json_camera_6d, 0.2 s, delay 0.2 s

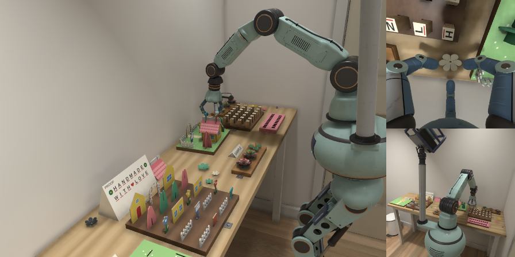R 104 -64 1567, -2 90 43, -75 27 -61, 48, tips 0 -32 133, 28 16 133, -28 16 133. Base. Camera 616, -5 -92 -39
{"arm": {"position": [0.104, -0.064, 1.567], "rotation": [0.664, 0.333, -0.669, -0.747, 0.268, -0.609], "gripper": 0.048, "thumb": [0.000, -0.032, 0.133], "index": [0.028, 0.016, 0.133], "middle": [-0.028, 0.016, 0.133]}, "base": [0.000, 0.000, 0.000]}

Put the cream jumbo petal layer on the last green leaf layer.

{"arm": {"position": [0.102, -0.061, 1.572], "rotation": [0.656, 0.342, -0.672, -0.754, 0.259, -0.604], "gripper": 0.049, "thumb": [0.000, -0.032, 0.133], "index": [0.028, 0.017, 0.133], "middle": [-0.028, 0.016, 0.134]}, "base": [0.000, 0.000, 0.000]}
